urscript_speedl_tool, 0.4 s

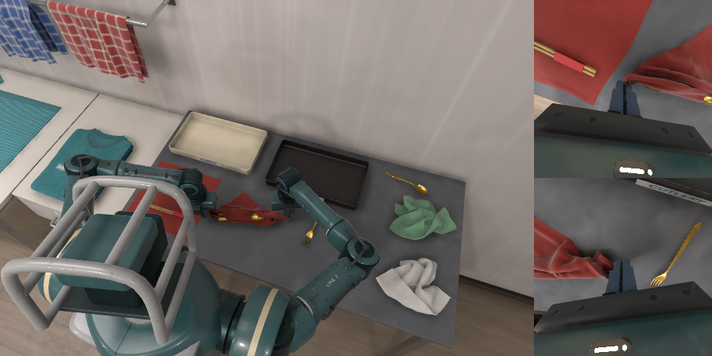R 41 1079 572, 0 100 0, 100 0 9, 2. L -245 1075 573, 1 100 1, 100 -1 -8, 3. Base. Camera 1122, -2 83 56, 100 3 0

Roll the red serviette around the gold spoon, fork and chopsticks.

speedl(in_tool([-0.001, 0.007, -0.001, 0.00, 0.00, 0.00]), a=5) # right
rq_move(254) # right
speedl(in_tool([0.000, -0.005, 0.002, 0.00, 0.00, 0.00]), a=5) # left
rq_move(255) # left
set_base([0.000, 0.000, 0.000])
